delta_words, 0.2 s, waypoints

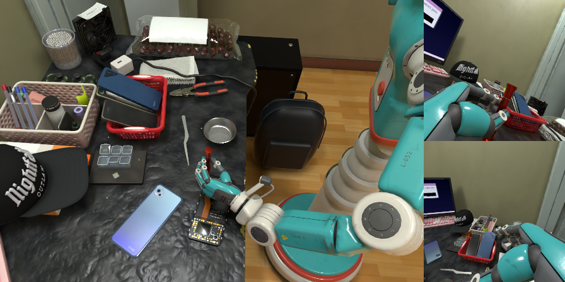R 65 288 687, -17 61 -77, -98 -5 17, 63, tips 10 -8 81, 14 69 82, 3 70 83, -8 70 80, -19 69 68. L 6 538 355, -26 2 97, 93 27 24, 6, tips 13 -25 81, 13 -42 84, 2 -40 83, -8 -39 80, -14 -26 40. Camera 632, 2 80 60, 100 -2 0

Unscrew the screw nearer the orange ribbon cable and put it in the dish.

R right 0 tipaway 0 L right 1 down 1 away 1 ccw 9 close 6t498486494i500511497m500505498r500501500l501500500
